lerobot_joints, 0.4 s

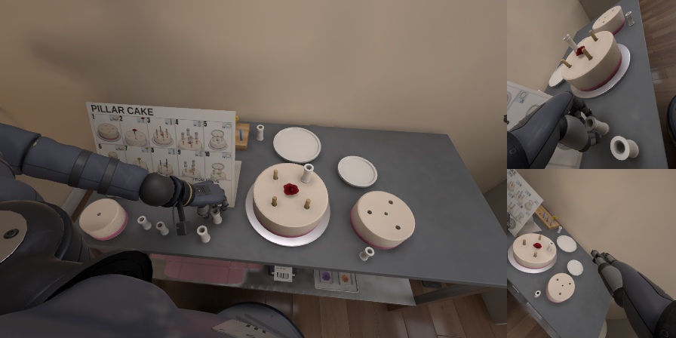R joints 125 76 -100 121 102 -69 13, 444 -263 414, 0 1 -100, 83 56 1, 29, tips 55 104 74, 27 143 97, 4 154 102, -18 145 98, -40 123 85. L joints 75 79 -125 129 12 -27 59, 347 261 48, 0 0 -100, -82 57 0, 12, tips 15 -27 125, 15 -64 126, 6 -44 74, -10 -40 66, -21 -39 59. Torso joints 691. Base. Head 25 53. Camera 118 31 664, 55 26 -80, 42 -91 0
{"right_j1.pos": 125.3, "right_j2.pos": 76.4, "right_j3.pos": -100.0, "right_j4.pos": 121.4, "right_j5.pos": 102.3, "right_j6.pos": -69.4, "right_j7.pos": 13.3, "right_grip.pos": 31, "right_thumb_x.pos": 55.5, "right_thumb_y.pos": 103.9, "right_thumb_z.pos": 74.4, "right_index_x.pos": 26.5, "right_index_y.pos": 143.1, "right_index_z.pos": 97.0, "right_middle_x.pos": 4.1, "right_middle_y.pos": 153.7, "right_middle_z.pos": 101.9, "right_ring_x.pos": -17.6, "right_ring_y.pos": 144.7, "right_ring_z.pos": 97.7, "right_little_x.pos": -40.2, "right_little_y.pos": 122.8, "right_little_z.pos": 85.0, "left_j1.pos": 74.8, "left_j2.pos": 79.1, "left_j3.pos": -125.3, "left_j4.pos": 128.5, "left_j5.pos": 11.7, "left_j6.pos": -27.2, "left_j7.pos": 59.2, "left_grip.pos": 13, "left_thumb_x.pos": 15.4, "left_thumb_y.pos": -27.0, "left_thumb_z.pos": 124.6, "left_index_x.pos": 15.3, "left_index_y.pos": -64.3, "left_index_z.pos": 126.0, "left_middle_x.pos": 6.1, "left_middle_y.pos": -43.9, "left_middle_z.pos": 74.0, "left_ring_x.pos": -9.6, "left_ring_y.pos": -39.9, "left_ring_z.pos": 66.3, "left_little_x.pos": -21.0, "left_little_y.pos": -39.5, "left_little_z.pos": 59.4, "t1.pos": 691.3, "forward.pos": 0.0, "left.pos": 0.0, "turn_left.pos": 0.0, "pan.pos": 25.0, "tilt.pos": 52.9}

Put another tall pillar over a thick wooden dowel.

{"right_j1.pos": 125.3, "right_j2.pos": 76.4, "right_j3.pos": -100.0, "right_j4.pos": 121.4, "right_j5.pos": 102.3, "right_j6.pos": -69.4, "right_j7.pos": 13.4, "right_grip.pos": 31, "right_thumb_x.pos": 55.9, "right_thumb_y.pos": 103.7, "right_thumb_z.pos": 74.4, "right_index_x.pos": 26.5, "right_index_y.pos": 143.2, "right_index_z.pos": 96.9, "right_middle_x.pos": 4.1, "right_middle_y.pos": 153.7, "right_middle_z.pos": 101.9, "right_ring_x.pos": -17.4, "right_ring_y.pos": 144.8, "right_ring_z.pos": 97.8, "right_little_x.pos": -40.1, "right_little_y.pos": 122.6, "right_little_z.pos": 85.1, "left_j1.pos": 74.8, "left_j2.pos": 79.1, "left_j3.pos": -125.3, "left_j4.pos": 128.5, "left_j5.pos": 11.7, "left_j6.pos": -27.2, "left_j7.pos": 59.2, "left_grip.pos": 0, "left_thumb_x.pos": 16.3, "left_thumb_y.pos": -38.8, "left_thumb_z.pos": 121.3, "left_index_x.pos": 17.4, "left_index_y.pos": -52.5, "left_index_z.pos": 122.5, "left_middle_x.pos": 6.1, "left_middle_y.pos": -43.9, "left_middle_z.pos": 71.0, "left_ring_x.pos": -9.6, "left_ring_y.pos": -39.9, "left_ring_z.pos": 63.3, "left_little_x.pos": -21.0, "left_little_y.pos": -39.5, "left_little_z.pos": 56.4, "t1.pos": 691.3, "forward.pos": 0.0, "left.pos": 0.0, "turn_left.pos": 0.0, "pan.pos": 25.0, "tilt.pos": 52.9}
